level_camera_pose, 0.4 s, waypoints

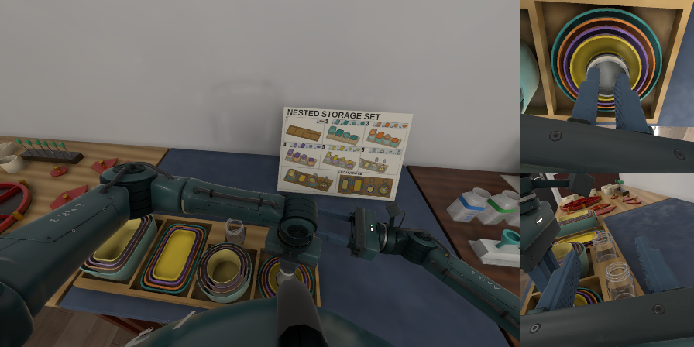R 152 443 297, -95 1 31, 31 0 95, 56. L 68 514 223, 0 100 1, 95 0 -31, 16. Base. Head 8 43. Camera 593, 0 68 73, 100 0 0
R538611324405501531531500595056 L517629306500600501595500469016 B500500500 E500500

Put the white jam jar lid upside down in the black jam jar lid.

L517634303500600501595500469026 E501500
